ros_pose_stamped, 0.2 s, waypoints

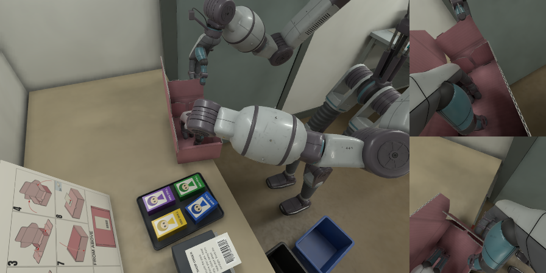R 671 -138 954, 17 68 -71, 17 -73 -66, 50, tips 21 23 153, 30 93 155, 6 93 154. L 735 30 824, 1 0 -100, -14 99 0, 39, tips 21 -28 154, 30 -88 155, 6 -88 155. Base. Camera 892 565 1474, -24 -62 -75, -96 28 7
right_pose: {position: {x: 0.6708, y: -0.1379, z: 0.9544}, orientation: {x: -0.923, y: -0.045, z: -0.112, w: 0.365}}
right_gripper: {position: 0.0496}
right_thumb: {thumb_x: 0.0210, thumb_y: 0.0231, thumb_z: 0.1532}
right_index: {index_x: 0.0299, index_y: 0.0933, index_z: 0.1548}
right_middle: {middle_x: 0.0060, middle_y: 0.0929, middle_z: 0.1544}
left_pose: {position: {x: 0.7348, y: 0.0297, z: 0.8236}, orientation: {x: -0.071, y: 0.997, z: -0.001, w: 0.004}}
left_gripper: {position: 0.0393}
left_thumb: {thumb_x: 0.0214, thumb_y: -0.0282, thumb_z: 0.1536}
left_index: {index_x: 0.0300, index_y: -0.0882, index_z: 0.1548}
left_middle: {middle_x: 0.0057, middle_y: -0.0875, middle_z: 0.1545}
base: {forward: 0.0000, left: 0.0000, turn_left: 0.000}

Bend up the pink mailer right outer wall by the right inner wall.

right_pose: {position: {x: 0.6738, y: -0.1121, z: 0.9623}, orientation: {x: -0.921, y: -0.048, z: -0.111, w: 0.371}}
right_gripper: {position: 0.0493}
right_thumb: {thumb_x: 0.0211, thumb_y: 0.0227, thumb_z: 0.1532}
right_index: {index_x: 0.0300, index_y: 0.0919, index_z: 0.1545}
right_middle: {middle_x: 0.0060, middle_y: 0.0929, middle_z: 0.1543}
left_pose: {position: {x: 0.7344, y: 0.0307, z: 0.8129}, orientation: {x: -0.071, y: 0.997, z: -0.008, w: 0.004}}
left_gripper: {position: 0.0402}
left_thumb: {thumb_x: 0.0209, thumb_y: -0.0279, thumb_z: 0.1540}
left_index: {index_x: 0.0302, index_y: -0.0886, index_z: 0.1551}
left_middle: {middle_x: 0.0057, middle_y: -0.0876, middle_z: 0.1544}
